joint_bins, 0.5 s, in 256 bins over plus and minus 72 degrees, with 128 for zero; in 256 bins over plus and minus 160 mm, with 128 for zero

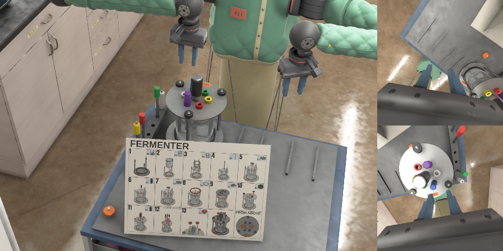R joints 104 49 -83 128 -72 98 83, 563 -141 320, 0 0 -100, -4 -100 0, 31. L joints 101 56 -83 127 104 -99 -80, 588 214 289, 0 0 -100, 46 -89 0, 40. Torso joints 713. Base. Camera 1897 185 1304, -71 -17 -68, -25 97 2

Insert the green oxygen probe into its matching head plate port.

119 146 122 135 115 123 114 87 128 128 128 128 128 128 128 92 128 128 128 128
